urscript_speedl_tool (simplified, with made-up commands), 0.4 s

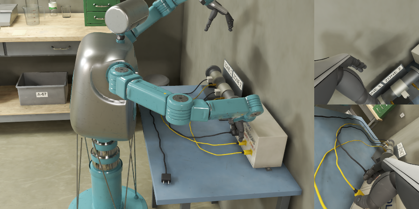R 359 862 1378, 11 99 3, -17 -1 98, 43, tips 16 18 124, 21 76 125, 5 76 125. L 306 540 1814, 0 100 0, -99 0 -12, 96, tips 15 12 123, 21 -106 124, 4 -106 125. Base. Camera 953, 1 47 88, 100 -3 0

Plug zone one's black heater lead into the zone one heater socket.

right: speedl(in_tool([0.113, -0.046, -0.025, 0.18, 0.20, 0.59]), a=5)
right: rq_move(136)
right: set_thumb([-0.001, 0.003, 0.000])
right: set_index([0.000, 0.000, 0.000])
right: set_middle([0.000, 0.000, 0.000])
left: speedl(in_tool([0.000, 0.000, 0.000, 0.00, 0.00, 0.00]), a=5)
left: rq_move(0)
left: set_thumb([0.000, 0.000, 0.000])
left: set_index([0.000, 0.000, 0.000])
left: set_middle([0.000, 0.000, 0.000])
set_base([0.000, 0.000, 0.000])
